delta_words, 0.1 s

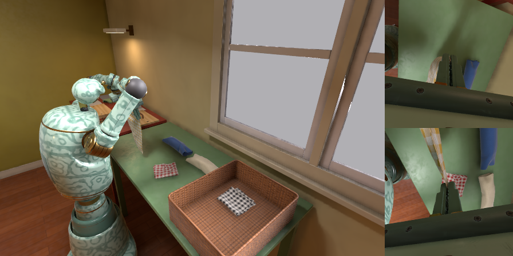R -336 485 1183, 20 97 14, 78 -24 58, 2. L -490 482 1378, 6 94 33, 77 -25 59, 2. Base. Camera 819, 0 43 90, 100 0 0

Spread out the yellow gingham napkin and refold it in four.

R right 0 tipaway 0 close 2 L away 1 tipaway 5 ccw 2 tipleft 4 close 2 B500500500
